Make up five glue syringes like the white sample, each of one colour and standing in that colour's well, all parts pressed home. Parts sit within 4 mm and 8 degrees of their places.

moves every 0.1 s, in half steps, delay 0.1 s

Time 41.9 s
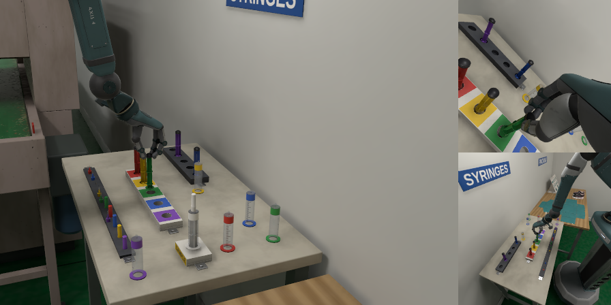C520 R445615556500600500586500550011t515533624i524558625m507560625e401478526

hold
hold
R504500501501500498500
R503500503503502497500
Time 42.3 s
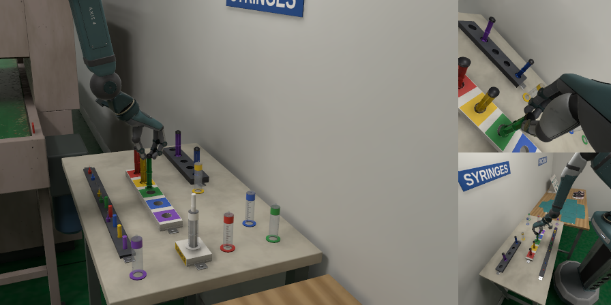C520 R445615556500600500586500550011t515533624i524558625m507560625e401478526

R501502502
R500506500
R500510500
R502512501
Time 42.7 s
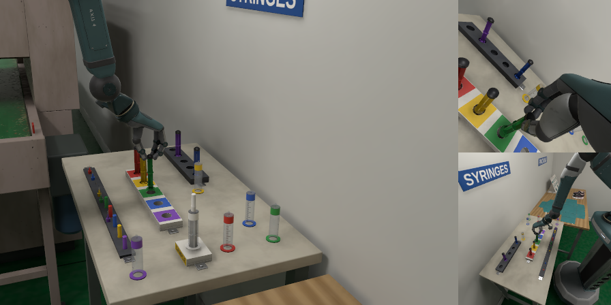C520 R446616557501600501587499550011t515533624i524558625m507560625e402479526

R500512500t505524491m498488495
R500512500
R500514500
R500514500
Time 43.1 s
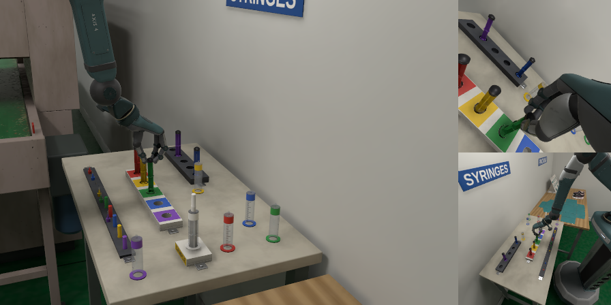C520 R446619557501600501587498550010t517533624i524558625m505559625e403481527

R500510500
hold
hold
R498500499t501524490i497486494m501490495
R498490499
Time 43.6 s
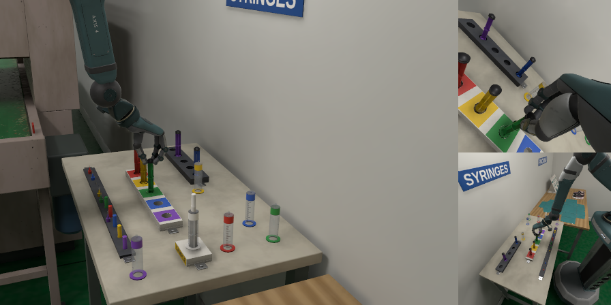C520 R446620557501600502587498550010t517534624i524558625m505558625e404482528

R500486500
R500484500
hold
hold
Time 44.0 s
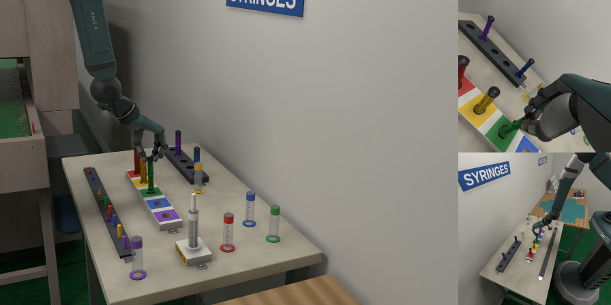C520 R446617557501600501587498550010t517533624i524558625m507559625e403480527

hold
R502504501
R500508500498498499500
R500510500
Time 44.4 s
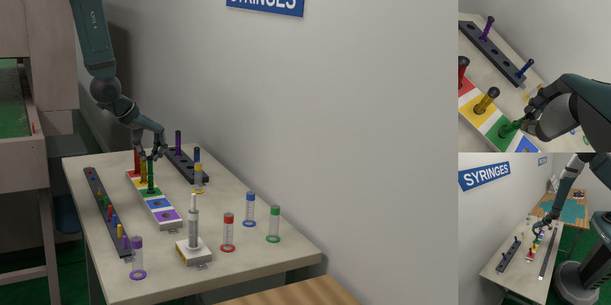C520 R446617557501600501587498550010t517533624i524558625m507559625e403480527

R500510500
R500512500t501524491m499489495
R500512500
R500510500
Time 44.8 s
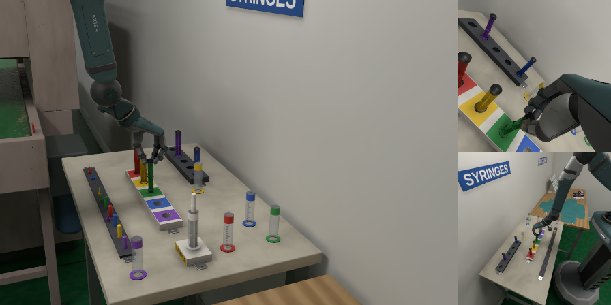C520 R446620557501600501586499550010t516533624i524558625m507559625e404482528

hold
hold
R498514499
R498518499
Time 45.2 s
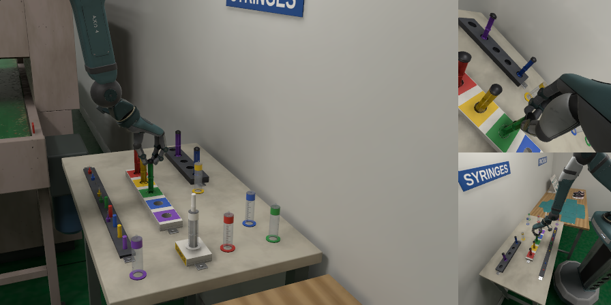C520 R446620557501600501586498550010t516533624i524557625m506559625e404482528

R500520500
R500518500
R500516500
R500514500
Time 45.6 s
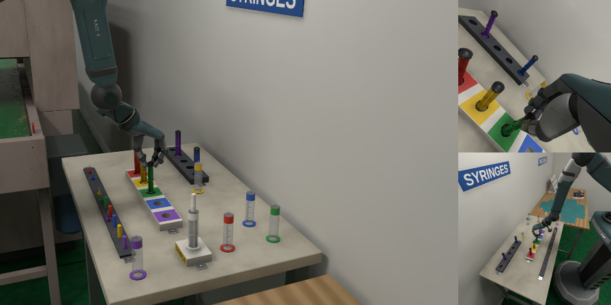C520 R446622557501600501586499550010t516533624i523557625m506559625e405484529

hold
hold
R498504499t501518493i498490496m500492496
R498502499t500506498i499497499m500497499
R500502500t500499500i500501500m500501500
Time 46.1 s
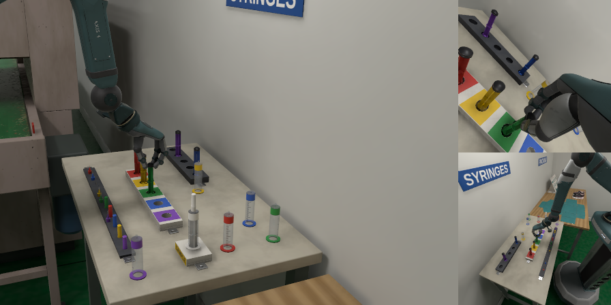C520 R446623557501600501586499550010t516533624i524558625m506559625e405485529

Rt500497500i500503500m500503500
Rt500495500i500505500m500505500
R500498500t500489500i500514500m500513500
R500480500t499491500i500513500m500512500
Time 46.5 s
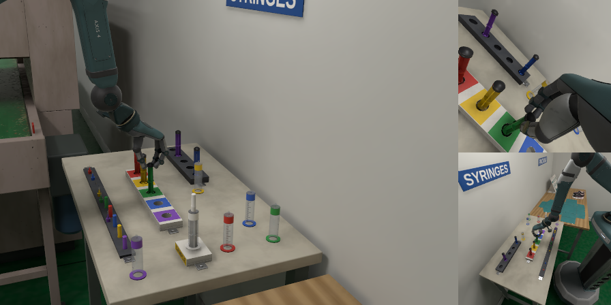C520 R446623557501600501586499550017t516530624i524561625m506562625e405485529

R501462502t499494500i500508500m500507500
R512456516500498500500
R528462533
R547478553499496502500
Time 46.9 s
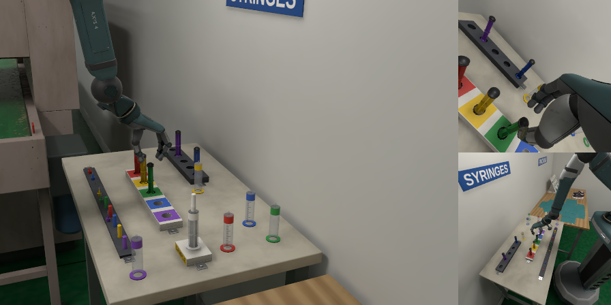C520 R447616558501600501586499551036t515521624i524572625m506573625e402480527

R559490569499494502500t500501500
R565496577500492500500
R565500577500494500500
R565502577500494500500
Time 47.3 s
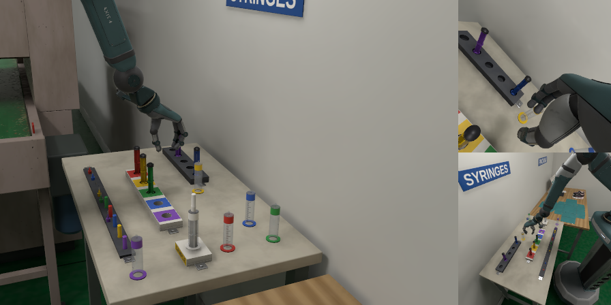C520 R459613571500600500584500554036t515522624i524572625m506572625e402482530

R564504575500494500500
R557506569
R546510557501496498500
R531514536
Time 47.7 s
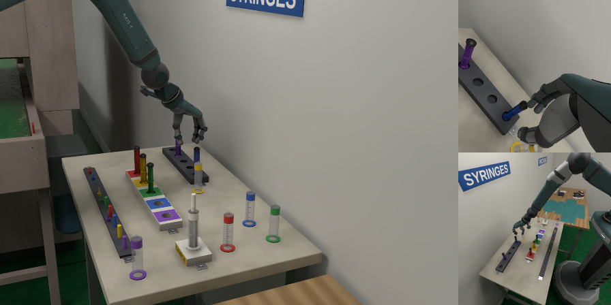C520 R472614587499600499582501557035t515522624i524572625m506572625e406492536

R515518519
R506514508
hold
hold
